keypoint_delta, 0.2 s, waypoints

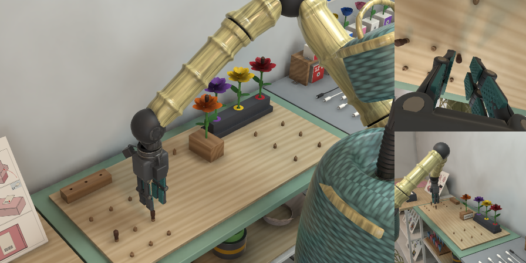R -116 1032 1185, 1 100 0, 76 0 65, 28. Base. Camera 1126, 0 57 82, 100 0 0

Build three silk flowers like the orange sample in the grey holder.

R499512498498501499498501499 B500500500
